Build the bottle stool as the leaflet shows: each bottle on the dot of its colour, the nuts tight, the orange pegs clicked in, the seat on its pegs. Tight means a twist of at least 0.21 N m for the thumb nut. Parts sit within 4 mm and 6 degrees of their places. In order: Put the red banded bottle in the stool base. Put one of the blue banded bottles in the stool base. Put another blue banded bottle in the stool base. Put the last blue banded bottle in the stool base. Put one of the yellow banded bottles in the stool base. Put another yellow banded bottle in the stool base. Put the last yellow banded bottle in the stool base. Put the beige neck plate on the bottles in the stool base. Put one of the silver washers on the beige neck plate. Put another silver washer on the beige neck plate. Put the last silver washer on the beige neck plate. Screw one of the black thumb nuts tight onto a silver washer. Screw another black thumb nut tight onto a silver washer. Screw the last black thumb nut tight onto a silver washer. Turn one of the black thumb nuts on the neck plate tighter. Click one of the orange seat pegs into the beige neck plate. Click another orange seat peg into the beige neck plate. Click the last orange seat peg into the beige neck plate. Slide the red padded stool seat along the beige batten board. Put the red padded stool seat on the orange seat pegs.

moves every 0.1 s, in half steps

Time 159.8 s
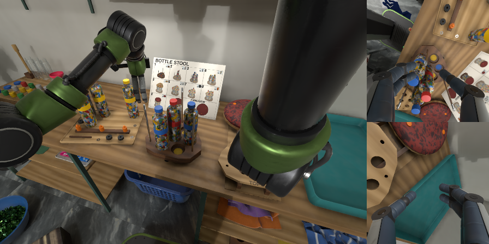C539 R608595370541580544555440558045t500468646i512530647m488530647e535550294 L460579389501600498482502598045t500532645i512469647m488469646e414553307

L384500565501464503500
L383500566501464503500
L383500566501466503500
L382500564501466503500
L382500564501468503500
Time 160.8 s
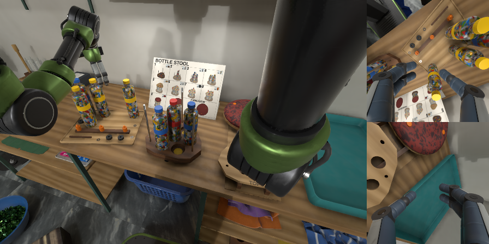C539 R608595370541580544555440558045t500468646i512530647m488530647e535550294 L409579419501600499437502578045t500532645i512469647m488469646e412551324

L383498566501474503500
L384498565501474503500
L384498565501476503500
L384498565502476501500
L384500565502476501500
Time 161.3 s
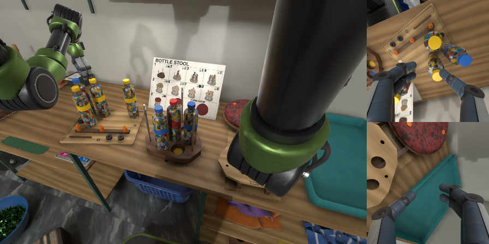C539 R608595370541580544555440558045t500468646i512530647m488530647e535550294 L384579434501600499423501564045t500532645i512469647m488469646e406546340

L394504559502478501500
L407510551501482503500
L434520536501486503500
L458528521
L481522509
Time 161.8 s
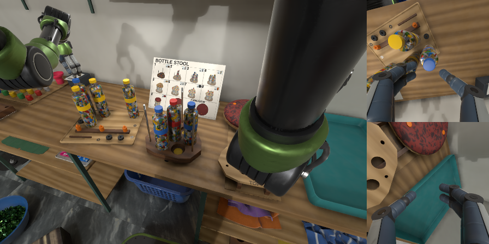C539 R608594370541580544555440558045t500468646i512530647m488530647e535550294 L365583444501600499416501554045t500532645i512469647m488469646e399539351

hold
hold
hold
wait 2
L503500499
hold
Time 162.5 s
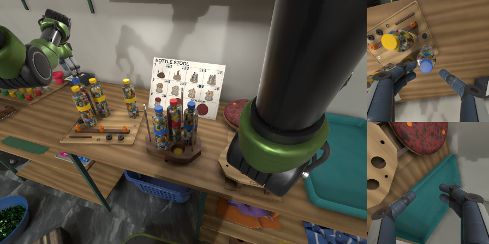C539 R608595370541580544555440558045t500468646i512530647m488530647e535550294 L365584445500600500416500554045t500532645i512469647m488469646e399539352

L503498499
hold
hold
hold
L500512494
L500528494t500495499i500505499m500504499
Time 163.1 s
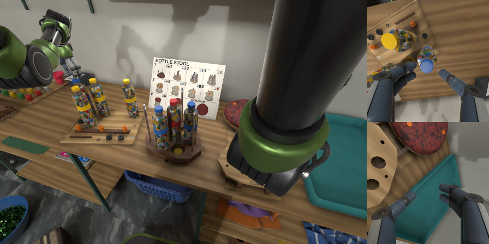C539 R608595370541580544555440558045t500468646i512530647m488530647e535550294 L365585445500600500416500554045t500532645i512469647m488469646e399539352

L500536492t500498500i500502499m500502500
L499534496t500493499i500506499m500506500
L501522496t500501501i500499501m500500501
Li500498501
hold
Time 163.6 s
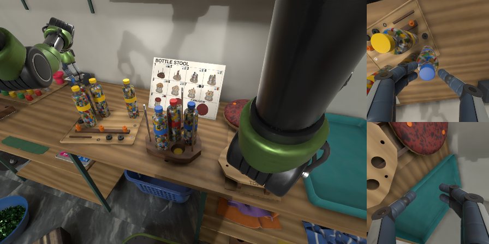C539 R608595370541580544555440558045t500468646i512530647m488530647e535550294 L365591444500600500416500554040t500529645i512472647m488472647e399540350

Lt500496500i500505500m500505500
Lt500488500i500513500m500513500
Lt500488500
Lt500491498i500507498m500507498
Lt500481491i500514494m500515494
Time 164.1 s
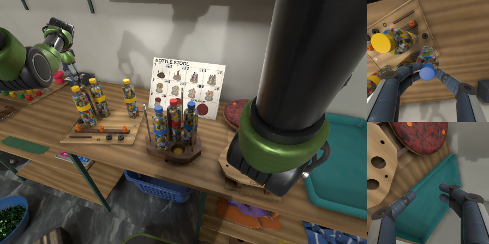C539 R608595370541580544555440558045t500468646i512530647m488530647e535550294 L365591444500600500416500554023t500521646i512481647m488480647e399540350

Lt500470484i500522490m500523489
L499494497t500473486i500521491
L499480497t500480491i500517494m500519493
L499462497501500498500i500517493
L501442498
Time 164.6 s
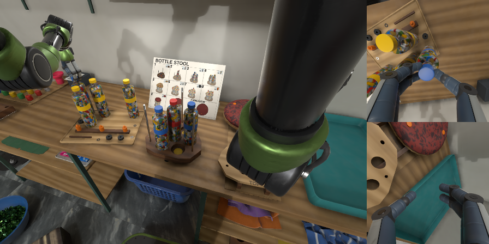C539 R608595370541580544555440558045t500468646i512530647m488530647e535550294 L365587444501600500416501554020t500518644i512481646m488481646e399540350

L499430497499500497500
L499434497t500477489i500520492m500522491
L500446500t500474487i500522491m500524490
L501466498t500471485i500525489m500527488
hold
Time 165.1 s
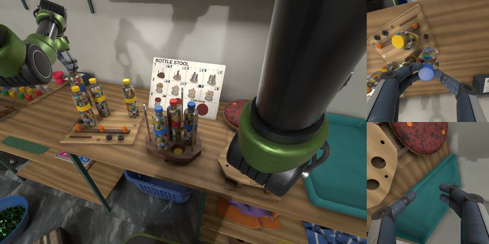C539 R608595370541580544555440558045t500468646i512530647m488530647e535550294 L365576444502600499416502553020t500518644i512481646m488481646e399538353

hold
hold
hold
L506496521500502500500
L516496545500504500500
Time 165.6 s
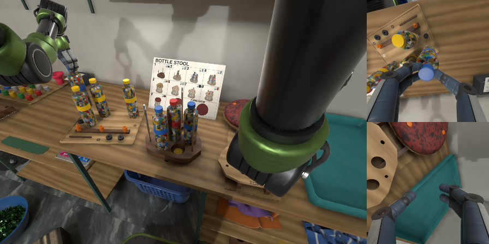C539 R608594370541580544555440558045t500468646i512530647m488530647e535550294 L365576446502600499416502554020t500518644i512481646m488481646e399538353

L534496573500510500500
L551498587500514500500
L573498583500516500500
L588496567500518500500
L603494540503518499500
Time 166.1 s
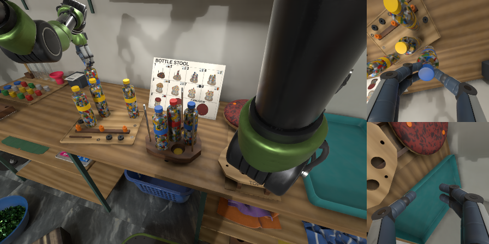C539 R608595371541580544555440558045t500468646i512530647m488530647e535550294 L379576463502600498422503563020t500518644i512481646m488481646e402528366

L611494513503520499500
L610494482503520499500
L604496455500518500500
L590496427500516500500
L574498403500512500500
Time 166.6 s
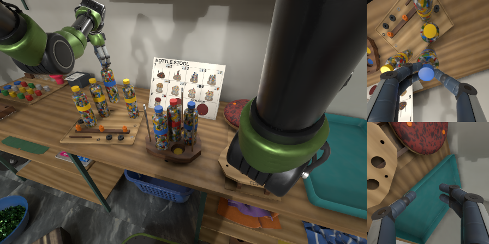C539 R608595370541580544555440558045t500468646i512530647m488530647e535550294 L402576456501600499432502573020t500518644i512481646m488481646e411534360

L558498386500510500500
L549498377500508500500
L549498375498510499500
L556498379498514499500
L577498394498518499500
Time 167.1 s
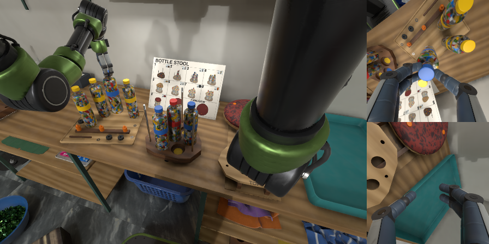C539 R608595370541580544555440558045t500468646i512530647m488530647e535550294 L414576430501600499438501579020t500518644i512481646m488481646e414547338

L593498409498522499500
L608500427498526499500
L617504440499530497500
L622504450499532497500
L626504457499532497500
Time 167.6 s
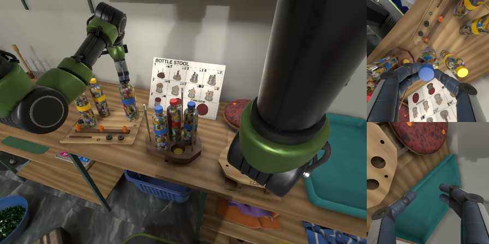C539 R608595370541580544555440558045t500468646i512530647m488530647e535550294 L439577416501600499456502590020t500518644i512481646m488481646e418550325

L628504466498532499500
L628504473498532499500
L630504479501532498500
L631504484501530498500
L626504491501528498500
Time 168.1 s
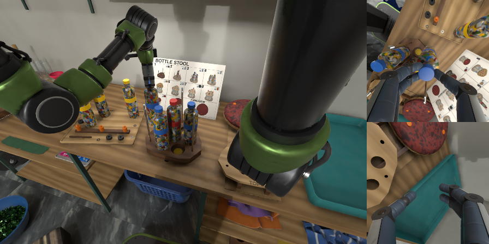C539 R608595370541580544555440558045t500468646i512530647m488530647e535550294 L468578411500600498479502598020t500518644i512481646m488481646e425549326

L619506495501526498500
L597510497501520498500t500472486m500527487
L574516498501514498500
L545526497501508498500
L521534498
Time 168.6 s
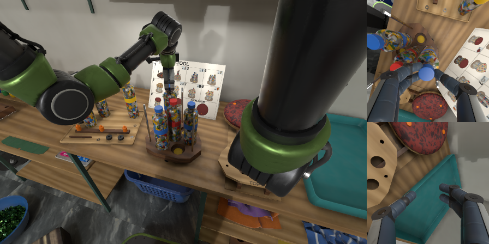C539 R608595370541580544555440558045t500468646i512530647m488530647e535550294 L486582411500600498491502600020t500518644i512482646m488481646e433547330

L505540497
L499538497
L497526497
hold
hold
